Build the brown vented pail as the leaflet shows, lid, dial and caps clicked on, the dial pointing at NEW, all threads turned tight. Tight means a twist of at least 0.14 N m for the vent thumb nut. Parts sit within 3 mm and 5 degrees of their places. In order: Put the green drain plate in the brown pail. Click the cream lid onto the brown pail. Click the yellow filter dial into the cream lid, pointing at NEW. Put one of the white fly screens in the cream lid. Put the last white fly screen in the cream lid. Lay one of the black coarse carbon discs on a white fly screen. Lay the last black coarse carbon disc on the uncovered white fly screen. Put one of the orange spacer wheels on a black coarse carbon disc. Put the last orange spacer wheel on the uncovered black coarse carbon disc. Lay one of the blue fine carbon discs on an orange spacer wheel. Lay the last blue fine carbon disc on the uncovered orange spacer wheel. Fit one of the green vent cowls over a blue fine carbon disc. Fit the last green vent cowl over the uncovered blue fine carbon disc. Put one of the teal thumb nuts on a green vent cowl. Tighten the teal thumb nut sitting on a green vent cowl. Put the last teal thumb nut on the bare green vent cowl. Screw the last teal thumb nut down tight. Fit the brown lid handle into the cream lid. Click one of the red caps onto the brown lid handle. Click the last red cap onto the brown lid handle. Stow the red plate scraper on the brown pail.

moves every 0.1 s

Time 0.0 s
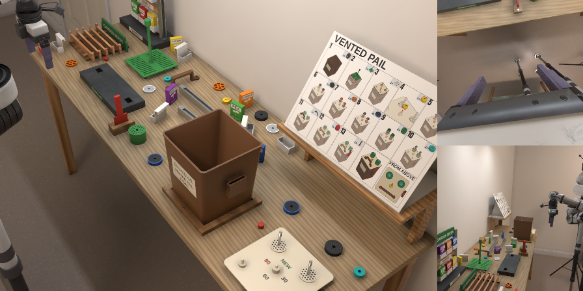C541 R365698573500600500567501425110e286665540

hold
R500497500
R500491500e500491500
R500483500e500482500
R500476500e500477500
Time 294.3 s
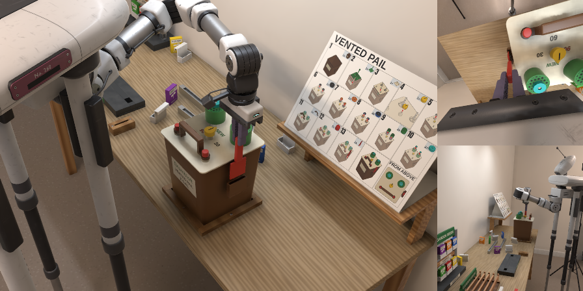C541 R515703488500600500440500580011e470647566

R500506499
R499505499501501500500
R499505500
R500505500
R500505500
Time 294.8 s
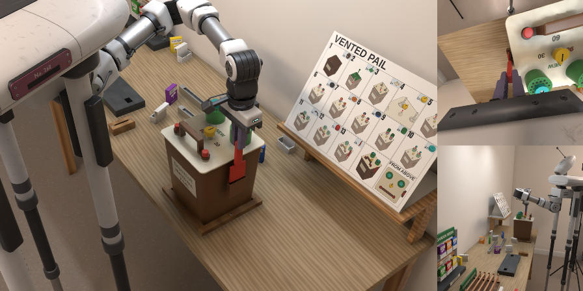C541 R515706488500600501440499580011e471648565

R500505500
R500504500
hold
hold
hold
R500507500
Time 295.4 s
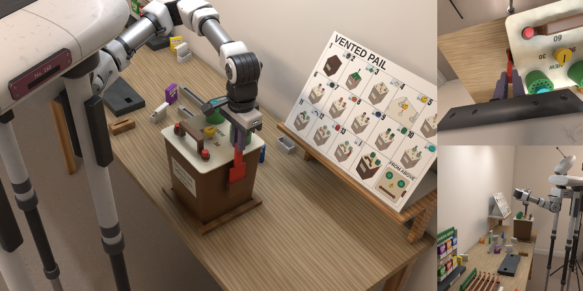C541 R515707488500600501440499580011e471649565

R500515500
R501519500
R501520500
R500516500
R500511499
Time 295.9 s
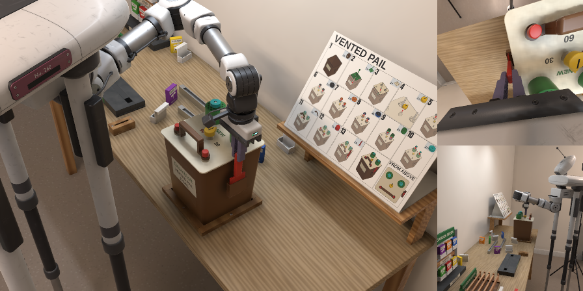C541 R515716488500600501440499580011e472653566

R500505500
R500502500
R500500500
hold
R500499500500500500513
hold
R500500500
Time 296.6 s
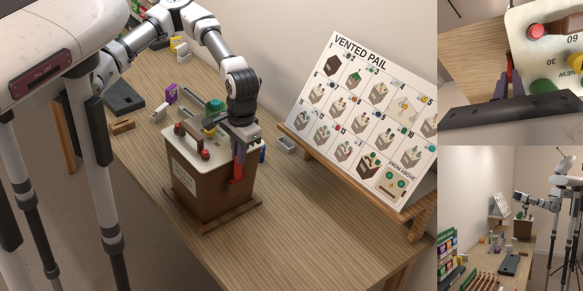C541 R515718488500600501440499580011e472653566

hold
hold
hold
R500498500
R500489500
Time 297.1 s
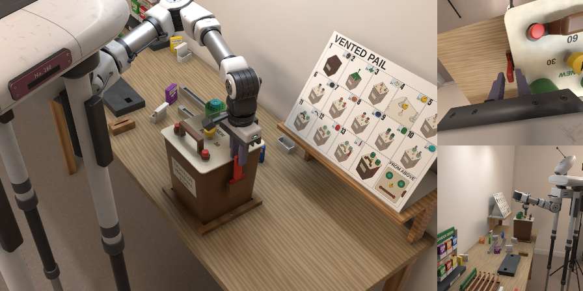C541 R515717488500600501440499580024e472653566

R500477500
R500462498
R501451492500500500540e500479492
R502450479500500500540e509477481
R504455468500500500540e517477472
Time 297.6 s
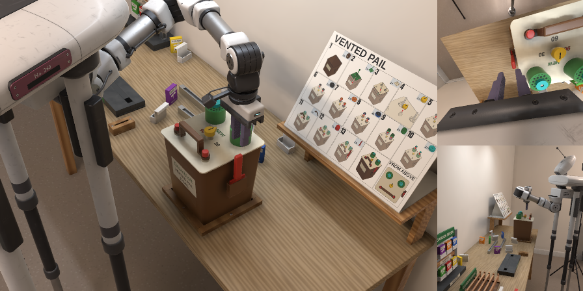C541 R515697484500600501440500580028e473644562

R504467467501500500540e517481472
R502479474500500500540
R501488483500500500540
R501493490500499500539
R501497494
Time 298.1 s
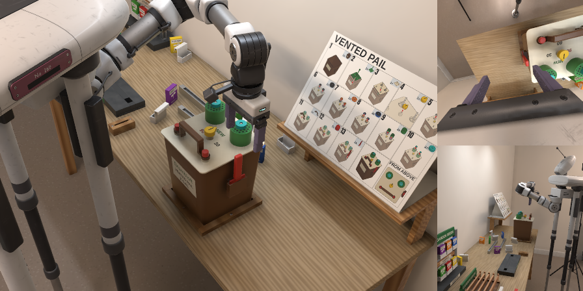C541 R517686471500600501440499580100e479637551

R501499497
hold
hold
R500499500
hold
hold
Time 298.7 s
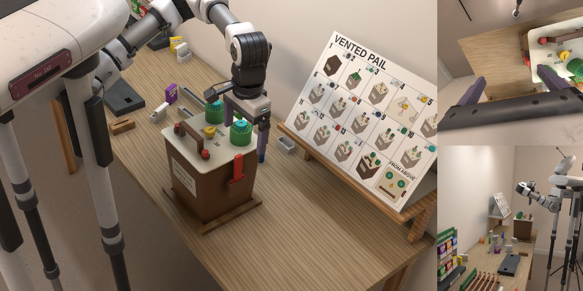C541 R517685471500600501440499580110e479636550

hold
hold
hold
hold
hold
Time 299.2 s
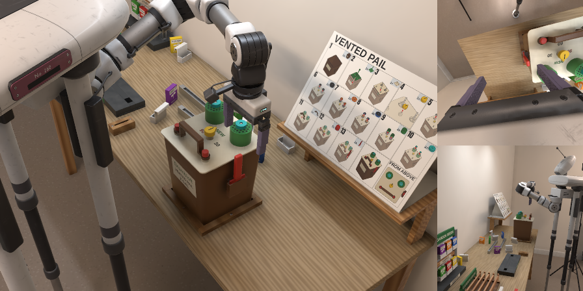C541 R517685471500600501440499580110e479637550

hold
hold
hold
hold
hold
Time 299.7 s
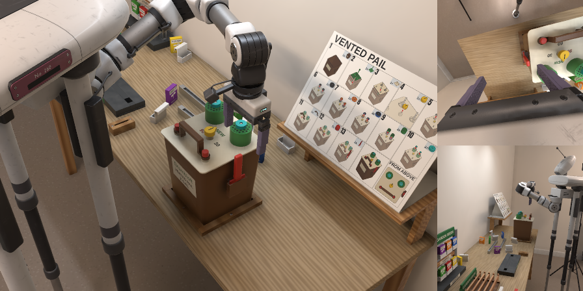C541 R517685471500600501440499580110e479637550

done
